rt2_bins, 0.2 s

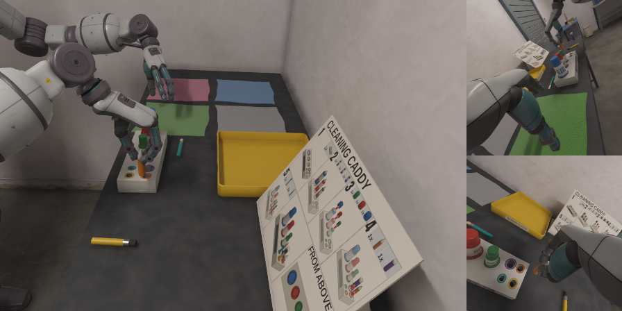R 706 -139 136, 1 1 -100, 100 -2 1, 5, tips 22 43 153, 30 70 154, 6 68 154. L 684 320 97, 14 -22 -97, -48 84 -26, 119, tips 21 14 152, 30 -130 154, 6 -130 154. Base. Camera 881 -876 611, 6 84 -54, 100 -3 6

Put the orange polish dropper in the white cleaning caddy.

0 129 148 124 128 128 128 255 128 128 128 128 128 128 128 128 128 128 128 128 128 128 128 0 128 128 128 128 128 128 128 128 128 128 128 128
